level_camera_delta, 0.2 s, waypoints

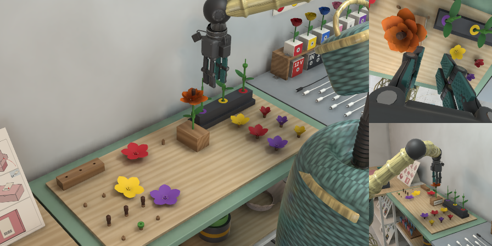R 100 871 1518, 0 100 0, 76 0 65, 34. Base. Camera 1126, 0 57 82, 100 0 0

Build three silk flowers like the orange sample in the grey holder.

R474502452499500500500 B500500500
